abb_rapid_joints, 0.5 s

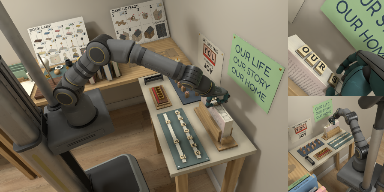R joints 27 42 -11 73 43 34 -53, 585 -287 137, 6 -1 -100, 98 -17 6, 19, tips 13 17 90, 14 60 91, 5 36 62. Torso joints 524. Base. Camera 183 -730 713, 19 74 -65, 92 -37 -15
MoveAbsJ [27.0,42.0,-11.5,73.3,42.7,34.0,-52.7], vmax, fine, tool0;
g_MoveTo 19.1;
Set_thumb [13.4,16.7,90.3];
Set_index [13.9,60.3,91.2];
Set_middle [5.5,36.4,62.0];
Set_torso [523.7];
Set_base [0.0,0.0,0.0];

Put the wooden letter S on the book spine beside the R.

MoveAbsJ [27.3,37.9,-11.2,77.9,42.8,33.7,-53.9], vmax, fine, tool0;
g_MoveTo 17.7;
Set_thumb [13.6,17.5,90.3];
Set_index [14.0,60.1,91.2];
Set_middle [5.5,37.0,62.0];
